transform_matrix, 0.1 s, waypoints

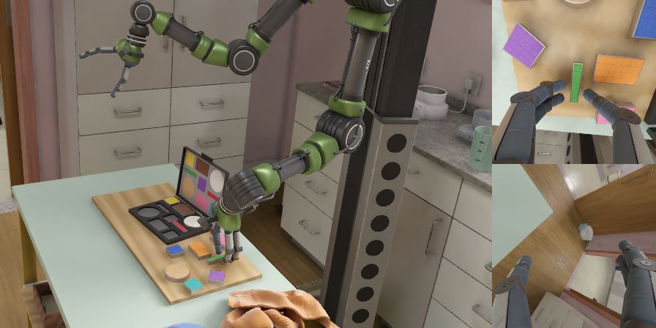R 756 -207 341, 77 -1 -64, 62 -23 75, 126, tips 0 -75 146, 12 74 147, -12 74 147. L 427 353 34, 0 0 -100, 36 -93 0, 26, tips 0 23 145, 12 -20 147, -12 -22 147. Camera 681 1605 871, -21 -89 -41, -98 19 9
right matrix: 0.152 0.617 0.772 0.756 0.973 -0.231 -0.007 -0.207 0.173 0.752 -0.636 0.341; gripper: 0.126; thumb: 0.000 -0.075 0.146; index: 0.012 0.074 0.147; middle: -0.012 0.074 0.147
left matrix: 0.933 0.361 0.003 0.427 0.361 -0.933 -0.001 0.353 0.003 0.002 -1.000 0.034; gripper: 0.026; thumb: 0.000 0.023 0.145; index: 0.012 -0.020 0.147; middle: -0.012 -0.022 0.147

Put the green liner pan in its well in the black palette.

right matrix: 0.152 0.620 0.769 0.756 0.973 -0.229 -0.007 -0.207 0.172 0.750 -0.639 0.341
left matrix: 0.932 0.362 0.003 0.427 0.362 -0.932 -0.005 0.353 0.001 0.006 -1.000 0.032; gripper: 0.018; thumb: 0.000 0.019 0.145; index: 0.012 -0.014 0.147; middle: -0.012 -0.017 0.147
